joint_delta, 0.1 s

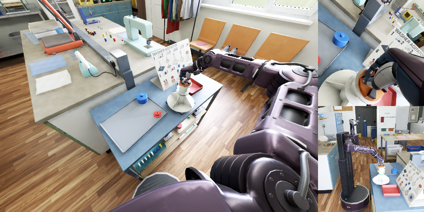R joints 101 72 -109 89 101 -44 -6, 536 -348 1022, 0 6 -100, 94 34 2, 3, tips 13 28 104, 13 50 106, 6 38 54, -8 35 48, -18 35 44. Torso joints 707. Base. Head -22 51. Camera 120 -30 1422, 58 -23 -78, -37 -93 0

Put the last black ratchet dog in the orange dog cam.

R502500501501500496502506t500495500i500504500m500499500r500499501l500500500 B500500500
